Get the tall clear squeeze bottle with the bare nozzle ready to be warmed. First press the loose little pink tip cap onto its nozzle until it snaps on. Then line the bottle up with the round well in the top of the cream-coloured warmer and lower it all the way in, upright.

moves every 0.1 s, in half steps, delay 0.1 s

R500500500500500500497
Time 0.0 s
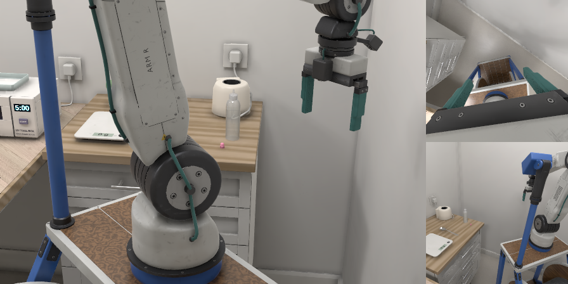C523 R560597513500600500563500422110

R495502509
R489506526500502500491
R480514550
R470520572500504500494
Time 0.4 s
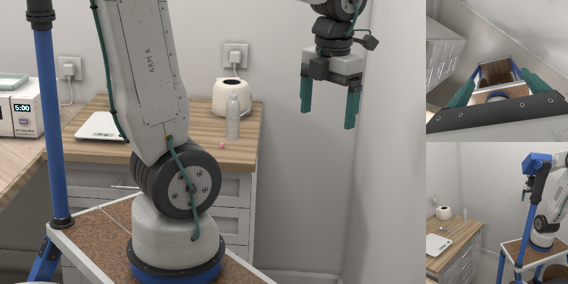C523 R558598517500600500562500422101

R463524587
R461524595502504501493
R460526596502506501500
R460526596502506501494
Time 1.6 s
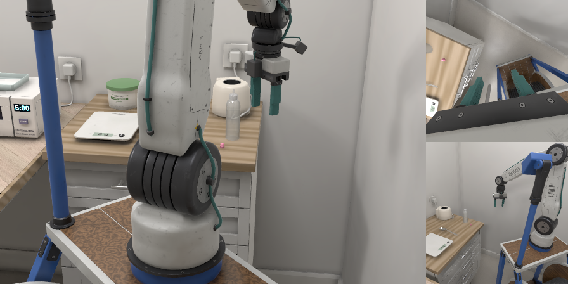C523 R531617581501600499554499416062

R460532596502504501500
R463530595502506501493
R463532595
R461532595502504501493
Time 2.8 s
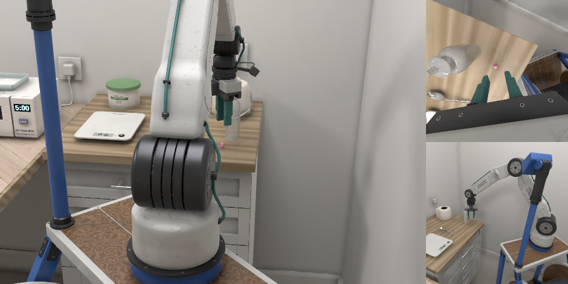C523 R510647633500600500546500411034

R499532504
hold
R501500498500500500500
hold
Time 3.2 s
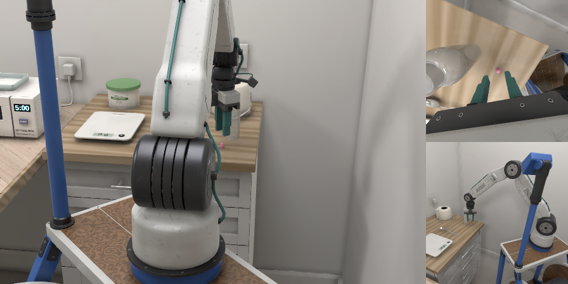C523 R509653634500600500546500411034

R500500500
R498510499
R499524497
R499534496
R501542496
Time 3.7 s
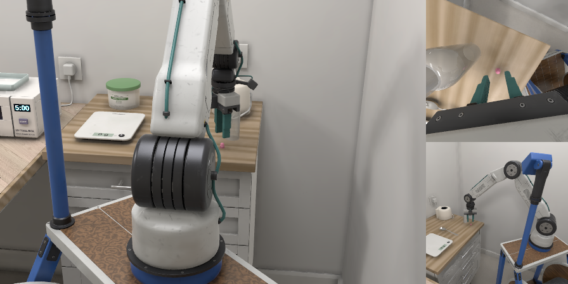C523 R509656634500600500546500411034

R501538498
R500526500
R500514500
hold
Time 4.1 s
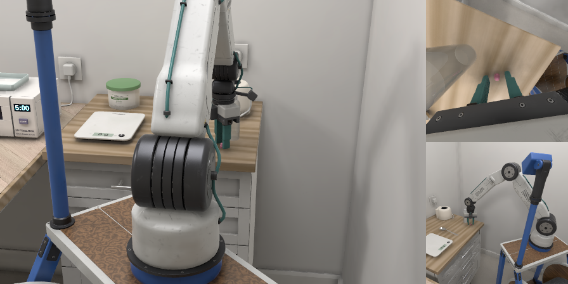C523 R509664633500600500546500411034

R500500500
R500500500500500500466
hold
hold
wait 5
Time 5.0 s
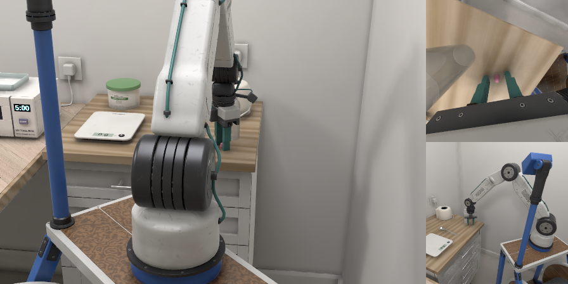C523 R509665633500600500546500411033

hold
hold
R500496500
R500484500
R500466500
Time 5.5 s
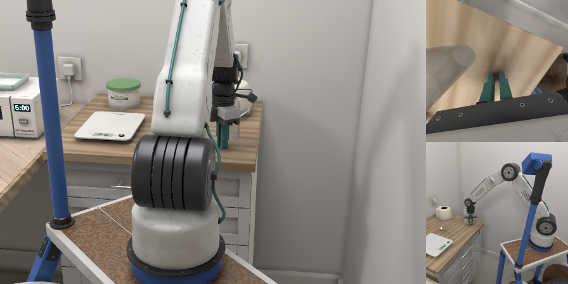C523 R509664633500600500546500411011

R498444499
R500426500
R500412500
R502408501
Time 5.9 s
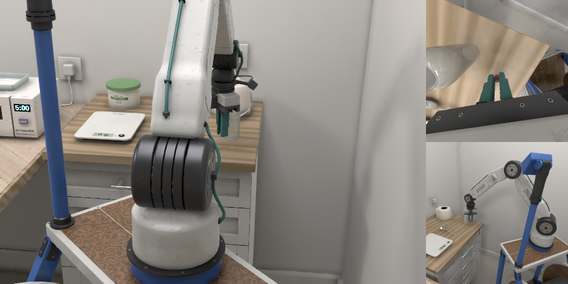C523 R509653633500600500546500411011

R502408507
R507412517
R514422530
R519436544
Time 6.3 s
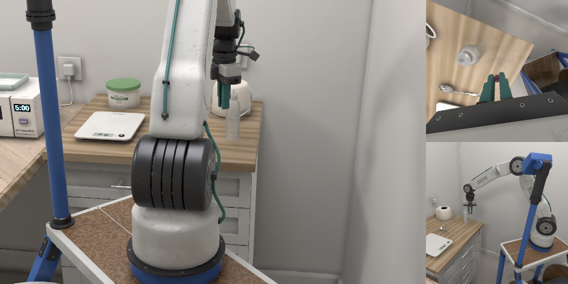C523 R510632635500600500546500411011

R524458556
R526474557
R521488547
R515496532
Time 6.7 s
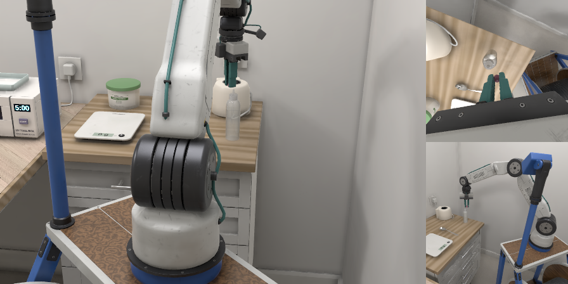C523 R515622647500600500546500411011

R507500517
hold
hold
R500502500
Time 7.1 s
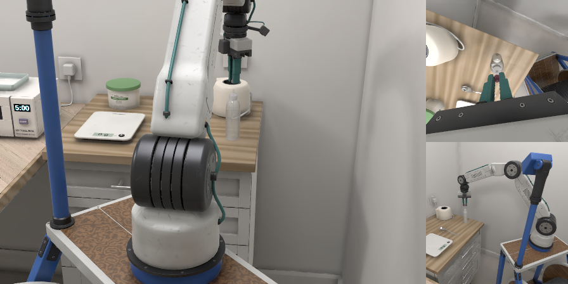C523 R517621651500600500546500411011

R500512500
R500524500
R499526497
R499522497
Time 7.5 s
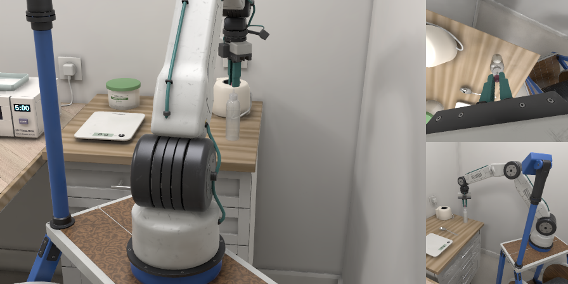C523 R517625651500600500546500411011

R500518500
R500518500
R500518500
R500516500
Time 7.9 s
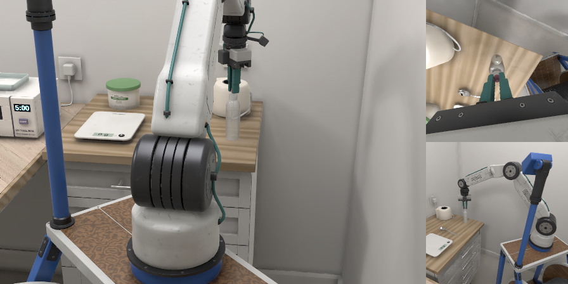C523 R517629651500600500546500411011

R500516500
R500514500
R500508500
R500502500
R500496500
R500492500
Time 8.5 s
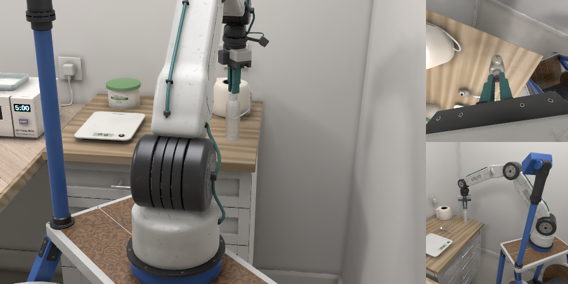C523 R517629651500600500546500411011

hold
hold
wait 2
R500496500
hold
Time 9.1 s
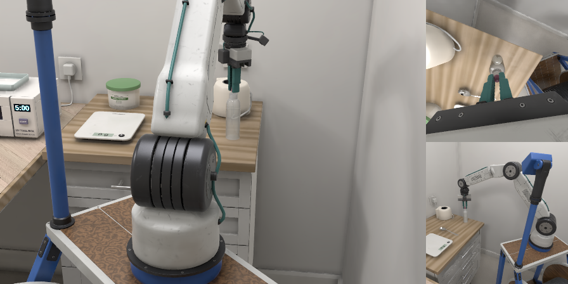C523 R517628651500600500546500411011

R501496498
hold
hold
hold
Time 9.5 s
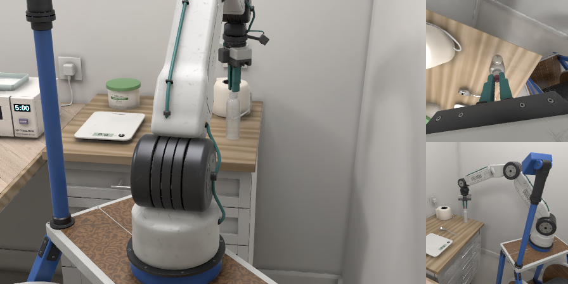C523 R517628651500600500546500411011

hold
hold
R500504500
R500508500500500500532
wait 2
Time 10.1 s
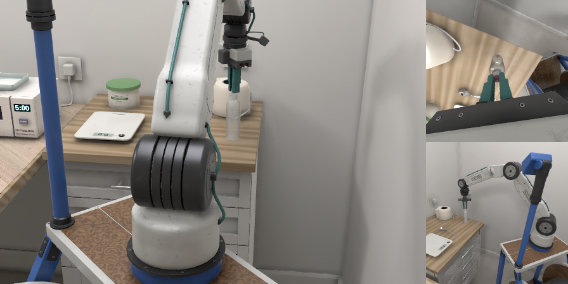C523 R517629651500600500546500411011

hold
hold
hold
hold
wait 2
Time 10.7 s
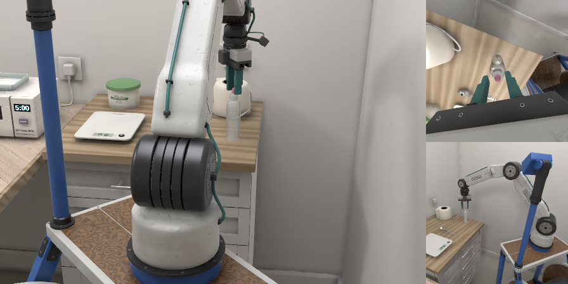C523 R517629651500600500546500411043

hold
hold
R500504500504500493500
R500506500510500482500
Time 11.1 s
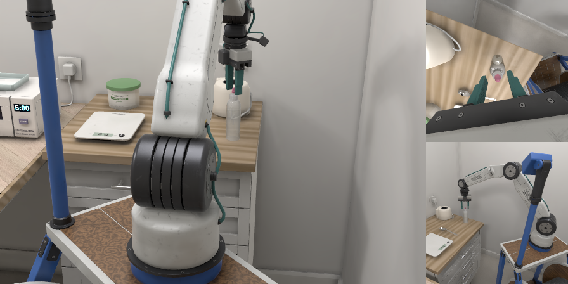C523 R517629651500600500546500411043

R501508498512500475500
R503510499514500471500
R503508499514500471500
R504506499516500471500
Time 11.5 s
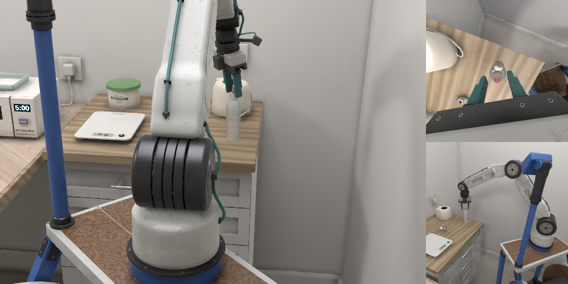C523 R517631651517598509546500411043

R502506501516500469500
R500506500516500469500
R500506500512500475500
R503504499511500480500
